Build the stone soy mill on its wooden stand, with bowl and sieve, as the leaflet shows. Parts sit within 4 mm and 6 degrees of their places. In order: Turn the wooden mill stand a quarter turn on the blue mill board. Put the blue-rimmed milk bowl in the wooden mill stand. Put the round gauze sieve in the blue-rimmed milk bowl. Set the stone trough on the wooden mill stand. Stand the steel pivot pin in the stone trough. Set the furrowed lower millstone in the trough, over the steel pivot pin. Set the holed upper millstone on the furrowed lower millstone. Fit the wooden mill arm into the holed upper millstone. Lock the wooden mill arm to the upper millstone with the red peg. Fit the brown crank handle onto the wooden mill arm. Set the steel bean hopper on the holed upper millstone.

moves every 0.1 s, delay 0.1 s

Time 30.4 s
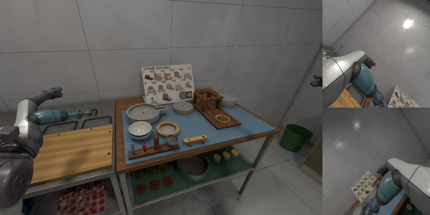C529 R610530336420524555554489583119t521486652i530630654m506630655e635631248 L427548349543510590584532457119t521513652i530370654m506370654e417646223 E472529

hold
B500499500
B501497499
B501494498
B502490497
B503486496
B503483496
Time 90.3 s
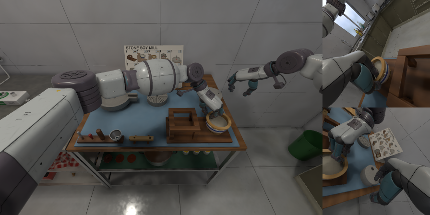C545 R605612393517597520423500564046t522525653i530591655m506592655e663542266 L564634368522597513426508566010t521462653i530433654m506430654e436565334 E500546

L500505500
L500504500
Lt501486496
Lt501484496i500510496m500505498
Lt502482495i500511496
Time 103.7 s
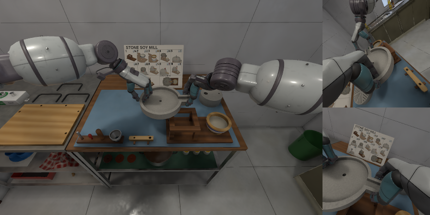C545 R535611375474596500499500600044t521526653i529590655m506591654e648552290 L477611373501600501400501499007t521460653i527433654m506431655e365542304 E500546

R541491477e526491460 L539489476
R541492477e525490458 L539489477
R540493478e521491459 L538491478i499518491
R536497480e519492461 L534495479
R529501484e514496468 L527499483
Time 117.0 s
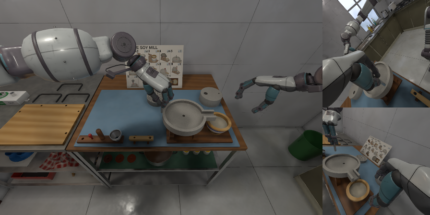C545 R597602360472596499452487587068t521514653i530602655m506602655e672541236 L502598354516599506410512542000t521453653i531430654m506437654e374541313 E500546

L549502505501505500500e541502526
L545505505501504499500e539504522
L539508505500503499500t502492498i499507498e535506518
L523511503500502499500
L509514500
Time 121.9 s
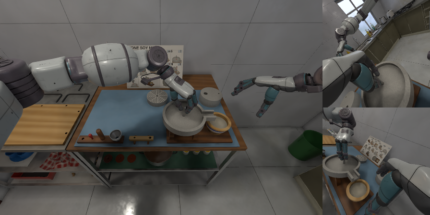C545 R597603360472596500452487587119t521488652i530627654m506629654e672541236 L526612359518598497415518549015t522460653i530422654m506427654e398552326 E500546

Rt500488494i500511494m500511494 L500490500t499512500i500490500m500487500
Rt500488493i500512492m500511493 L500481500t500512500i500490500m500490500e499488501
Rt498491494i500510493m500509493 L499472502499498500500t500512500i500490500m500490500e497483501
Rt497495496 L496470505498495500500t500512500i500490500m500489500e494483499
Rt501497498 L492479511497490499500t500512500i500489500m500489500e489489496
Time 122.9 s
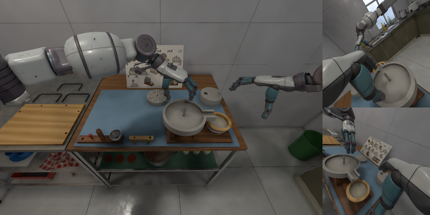C545 R596602361472596500453487587119t522471642i530646643m506646644e672541237 L520602368521598493404522518087t521496653i530388655m505389654e390546323 E500546

R467504520498505501500 L486512521494480499500t500511500i500489500m500489500e486499492
R460505525498506501500 L485512522495480498500t500510499m500489500e487499492
R455506529497506502500 L485512522495481498500t500510498i500491498m500489500e488498493
R453505531498507502500 L486511522495481499500t500510496i500490496m500489498
R452507530498507502500e482505548 L487513521494480499500t500512494i500488494m500489496
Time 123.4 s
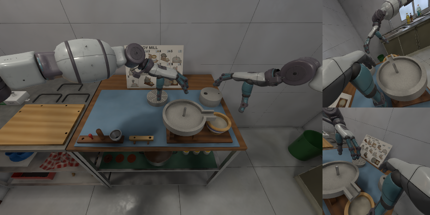C545 R577605373469595498462490592119t522471642i530646643m506646644e668544253 L513608380526596491405524481119t521514652i530372654m505371654e384545319 E500546

R453505530498507502500 L487511521495480499500t500511493i500488493m500489494
R453505530498507501500 L485511521495480499500t503511493i500489493m500489493
R452506530498507501500 L485511521495480499500t504509495i500491494m500491494
R452506530498507502500 L486512521495481499500t501504496i500495497e500481500
R453506530498507502500 L487512521495481499500t498501498
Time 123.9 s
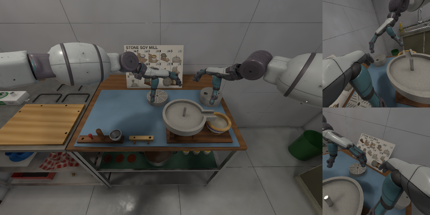C545 R551608389466594497474493596119t522471642i530646643m506646644e656547279 L506614391531595490419521446119t525530643i530355644m505355646e380541317 E500546

R453507530498507501500e467506544 L487512521495480499500
R453507530498507502500e464508543 L487513520494480500500
R453507530498507502500e463508540 L487511521494480500500t499500500
R454510530498507502500e461509537 L487510521495481500500e522459509
R460516525498506501500 L487511519496483500500e523465508
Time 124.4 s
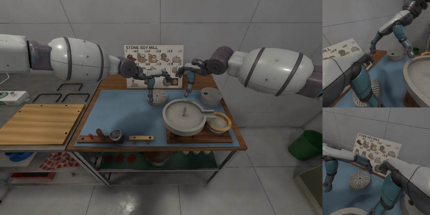C545 R526611405462593497486497599119t522471642i530646643m506646644e639551301 L499621402536593492444514418119t522530642i530354643m505354645e385527319 E500546

R466521522499506501500 L488510517496484500500e519477507
R469526520499505501500 L489510517495484500500e507500504
R467531521499505501500 L488510519495483500500e494522500
R468535521499505501500 L486511521495481499500
R472538517499505501500 L485514521495480499500
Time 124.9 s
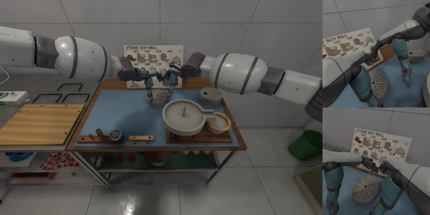C545 R507624417460592497495501600119t522471642i530646643m506646644e620559316 L492626411538592494471506404119t522530642i530354643m505354645e390522322 E500546

R482533512 L487515519495482499500
R492525507 L490516517495484499500
R499517502501501500500 L493516512497488500500
R501509500 L498516506499493500500e505511503
R500504499 L500513502e503509502
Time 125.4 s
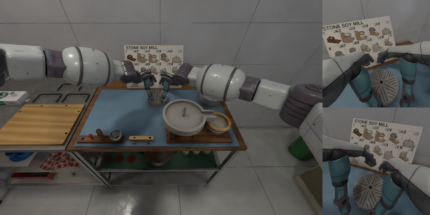C545 R501637421459591498499502600119t522471642i530646643m506646644e609568320 L487635420541591498499498400119t522530642i530354643m505354645e389534322 E500546

R500502500 L500509500
R500502500 L499506499
hold
hold
hold
R500507500e499499501 L499508500
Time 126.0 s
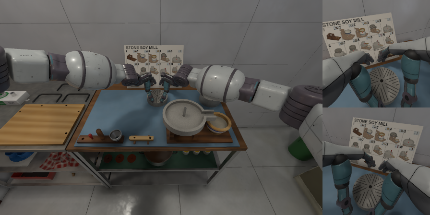C545 R501638421459591498499501600119t522471642i530646643m506646644e609569320 L487638420541591499500499400119t522530642i530354643m505354645e390537323 E500546

R500513501 L498515501
R500518501499500500500 L497521501499500500500
R500518501 L498519502
R501516500 L499519500
R501513500 L500515500e503510501
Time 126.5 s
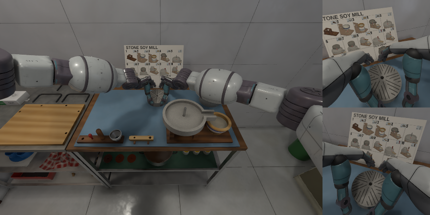C545 R501644421459591497499502600119t522471642i530646643m506646644e608571320 L486645420541591498500498400119t522530642i530354643m505354645e391542323 E500546

R500507500 L499509500e503504501
L500503500
hold
hold
Rt500501501i500498501m500499501 L500500500t500498501i500503502m501503502
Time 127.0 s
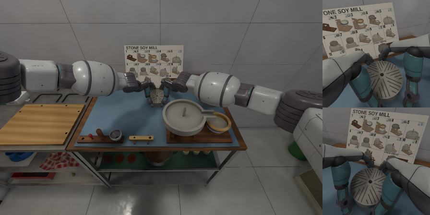C545 R501648421459591498499502600119t522471642i530646643m506646644e607573320 L486650420541591498500498400119t522530642i530354643m505354645e392544324 E500546

R500500500t500505504i500495504m500496504 Lt500495503i500506504m501506504
Rt500505503 Li500506504m500506504
Ri500495503m500495503 Li500505503m500506503
Ri500494504m500494504 Li500505503m500505503
Rt500501501i500495503m500494503 Lt500498501i500505503m500505503
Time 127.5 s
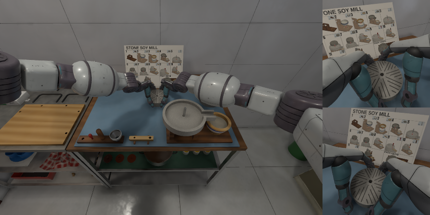C545 R501648421459591498499502600119t522475645i530641647m506642648e607573320 L486650420541591498500498400119t522525645i530360648m506360649e392545324 E500546

Rt500501501i500500499m500495503 Lt500498502i500504503m500504503
Rt500502502i500501499m500495503 Lt500497502i500499500m500505503
Rt500503502m500496503 Lt500496503i500499499m500505503
Rt500504503m500495503 Lt500494503m500505502
Rt500506503m500495502 Lt500494503m500505501
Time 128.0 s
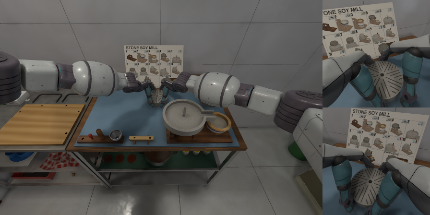C545 R501648421459591498499502600119t521478647i530640648m506634653e607573319 L486650420541591498500498400119t521522648i530363650m506368654e392545324 E500546

Rt500506503m500494501 Lt500494503m500505500
Rt500506503m500499500 Lm499500500
Lt500496501i500503501m500501500
Rt500505502 Lt501482504i500511504m500506501
Rt500502501i500498501 Lt501471504i500518505m501511501
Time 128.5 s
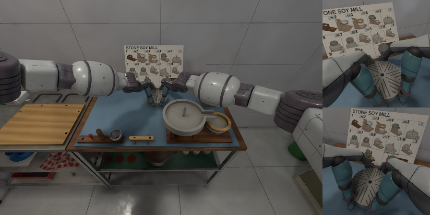C545 R501648421459591498499502600119t521485651i530640648m506631654e607573320 L486650420541591498500498400119t521517651i530363649m505371654e392544324 E500546

Rt500512503i500491503m500494501 Lt501468504i500520505m501513501
Rt500525505i499483505m500489501 Lt501469504i499521505m501514501
Rt500535505i499479506m501485502
Rm501486501
Rt501532504i500480505
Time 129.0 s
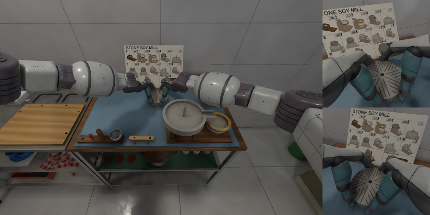C545 R501648421459591498499502600119t521490653i530637649m505630654e607573320 L486650420541591498500498400119t520512652i530366650m506373655e392545324 E500546

hold
Rt506530504i499480505 Lt504470504
hold
R495500500 L505500500
R492500500 L508500500t506469504i498520505m500513501
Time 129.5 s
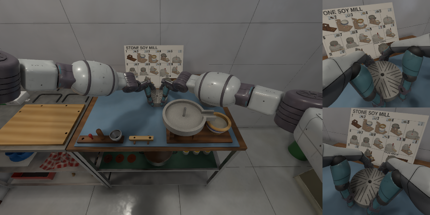C545 R501648421460591497498502600119t518491653i531636649m505629654e607573320 L486650420541591498499498400119t518512652i530366650m506373655e392544324 E500546

R492499499 L508499500
R493498499t509530504i499480505 L507498500
R493495499 L506495499t510470504
R493492499t511530504 L506492499
R494489499 L506490500
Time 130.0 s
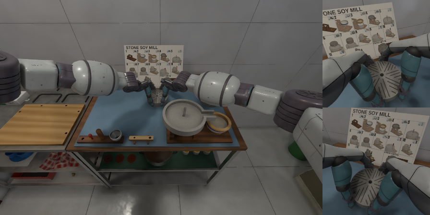C545 R501648421460592497499502600119t516491653i529636649m504628654e606572319 L486649420540592498499498400119t516511651i528365650m504373655e392544324 E500546

R494487498 L507488499
R494489498t512530504i499480505 L507489498t511470504
R493491498 L506491499
Rt514530505m502488502
Lt512470504i499521505
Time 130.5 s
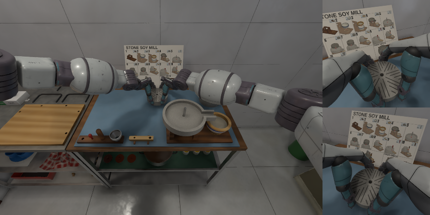C545 R501645421460592497498502600119t516491653i529636649m504629654e607571319 L486646420540591498499498400119t517511651i528365650m504373655e392542323 E500546

L506496499
hold
R494493498 L507494499
R493487497t515531505i498481505m501488501 L507487498t513470504
R493478496e502489503 L508478497e500487500
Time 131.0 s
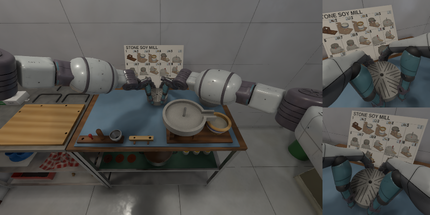C545 R501644421460592497498502600119t517491653i528636649m504628655e607571319 L486646420540592497499498400119t517511651i528365650m503373655e392542323 E500546

R496468492t505532504i501481505m502490501e508484501 L511468493t505469504i502520506m503512501e497481499
R500461487e514483497 L514462487e495480497
R503460479e519483493 L517460480e492481495
R506458476e522482491 L519459476e492480494
R507459474e524482489 L520461473e493480495
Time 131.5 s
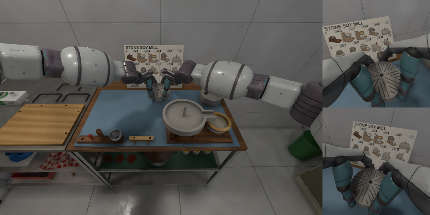C545 R504629415460592498500502600119t514492653i528637649m503629655e614564318 L490631414540591498500498400119t514511651i528365650m503373655e388533321 E500546

R508460473t509531505m503488501e523482489 L520462473e494480495
R508461473e523482488 L521462473500501500500t509469504i500521505e496480495
R509461472t508531504m503489501e522482486 L521462472e497479496
R510463469e523483484 L522465469t508469504e498480496
R511466467e524485483 L523467466e500482497
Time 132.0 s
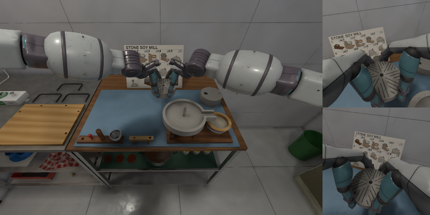C545 R511612402460591498500502600119t513492652i528636649m503629655e627556311 L497613401540592499501498400119t514511651i528365650m504372655e384524318 E500546

R513471464e525487481 L525473464e502485497
R514474464501498500500e525488478 L526475463e503487499
R515476463e525488476 L526478462e504488500
R515480461e524490475 L526481461e506489502
R515481460e523491474 L526483460e508490504
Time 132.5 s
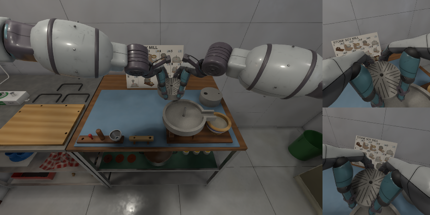C545 R521600385460592499500501600119t512492652i528636649m503629655e640549299 L507601384540591499501499400119t514510651i528365650m504372655e383517316 E500546

R516481461e524491472 L527483460e510489503
R516485460e523493470 L527487459e513491506
R516489460e522494469 L527491459e515493507
R515494463 L525495462e516495508
R512500468 L522501467
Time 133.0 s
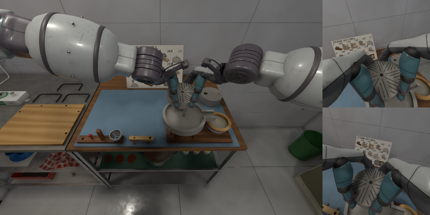C545 R531595365460591499500502600119t512492652i528636649m503629655e653546283 L518596364540591500501499400119t513510651i528364650m503372655e386514318 E500546

R505504480 L516505480
R499506492 L509507492
R494505499 L505506498
R494501500 L504503499
R494498498
